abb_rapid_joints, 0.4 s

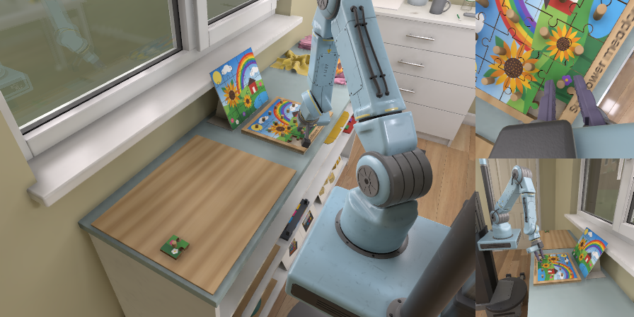R joints 41 41 -6 132 7 -28 15, 380 -351 842, 32 -42 -85, -79 -61 0, 25. Torso joints 529. Base. Camera 72 604 1504, 40 -67 -63, -86 -51 0
MoveAbsJ [40.9,41.2,-6.5,131.8,6.9,-28.2,15.2], vmax, fine, tool0;
g_MoveTo 25.2;
Set_torso [529.3];
Set_base [0.0,0.0,0.0];

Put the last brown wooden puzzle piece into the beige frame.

MoveAbsJ [36.6,35.2,-7.8,134.3,7.8,-22.3,13.5], vmax, fine, tool0;
Set_base [0.0,-0.1,0.0];
